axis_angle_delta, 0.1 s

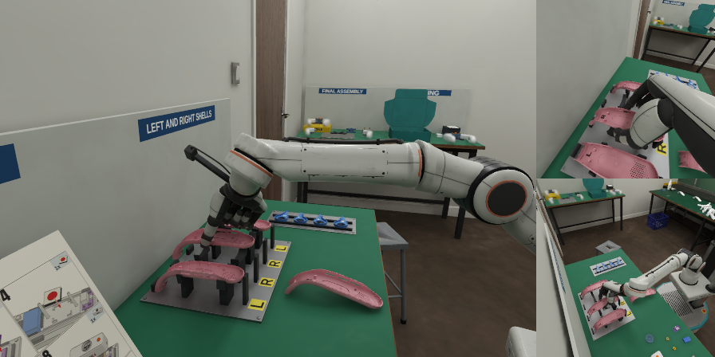R 860 179 118, 45 11 -88, 22 -98 -1, 27, tips 22 33 177, 22 100 178, 9 63 89, -14 60 80, -31 59 72. Base. Camera 425 784 476, 41 -86 -29, -90 -43 1

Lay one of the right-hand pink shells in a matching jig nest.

position: 0.0 0.0 -0.7; rotation: -0.23 -0.97 0.11 0.2; gripper: 1.2; thumb: 0.1 0.7 -0.1; index: 0.1 -0.7 -0.1; middle: 0.0 0.0 0.0; ring: 0.0 0.0 0.0; little: 0.1 0.0 0.0
base: 0.0 0.0 0.0
